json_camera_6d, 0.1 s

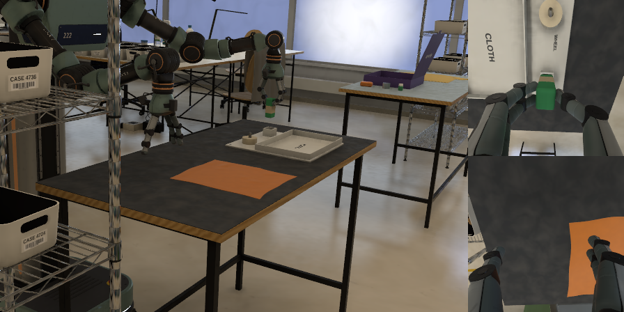R -204 -33 1651, -5 96 26, 51 -20 84, 126, tips 0 -75 146, 12 74 147, -12 74 147. L 144 -215 2278, -5 97 26, -86 -17 48, 23, tips 0 20 145, 12 -20 147, -12 -20 147. Base. Camera 533, 5 -96 -26
{"right": {"position": [-0.204, -0.033, 1.651], "rotation": [-0.860, -0.175, 0.479, 0.507, -0.199, 0.839], "gripper": 0.126, "thumb": [0.000, -0.075, 0.146], "index": [0.012, 0.074, 0.147], "middle": [-0.012, 0.074, 0.147]}, "left": {"position": [0.144, -0.215, 2.278], "rotation": [-0.506, 0.198, -0.840, -0.861, -0.172, 0.478], "gripper": 0.023, "thumb": [0.000, 0.020, 0.145], "index": [0.012, -0.020, 0.147], "middle": [-0.012, -0.020, 0.147]}, "base": [0.000, 0.000, 0.000]}

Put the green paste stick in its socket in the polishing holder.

{"right": {"position": [-0.205, -0.032, 1.650], "rotation": [-0.860, -0.175, 0.479, 0.507, -0.201, 0.838], "gripper": 0.126, "thumb": [0.000, -0.075, 0.146], "index": [0.012, 0.074, 0.147], "middle": [-0.012, 0.074, 0.147]}, "left": {"position": [0.143, -0.216, 2.276], "rotation": [-0.506, 0.200, -0.839, -0.861, -0.172, 0.479], "gripper": 0.008, "thumb": [0.000, 0.004, 0.139], "index": [0.012, -0.007, 0.143], "middle": [-0.012, -0.007, 0.143]}, "base": [-0.001, 0.026, 0.000]}
